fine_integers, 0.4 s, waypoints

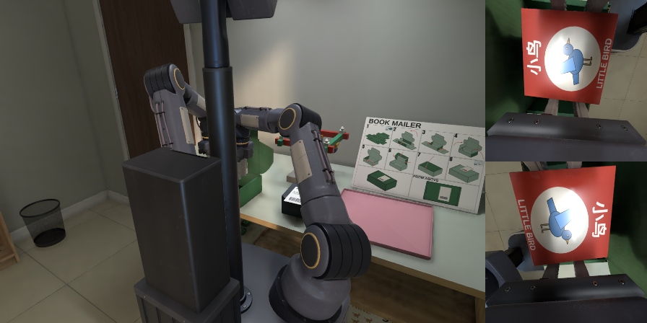R 402 266 108, -1 3 -100, 100 0 -1, 25. L 403 396 111, 0 -4 -100, -100 0 0, 24. Base. Camera -451 -335 579, 76 53 -37, 56 -83 -4
40227,26601,10842,-22093,-21985,-255,2491,40328,39649,11074,21991,-22033,542,2405,0,0,0

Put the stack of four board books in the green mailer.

40211,29895,10331,-21981,-21773,-787,2454,40360,40944,10298,21742,-21969,780,2357,0,18,0
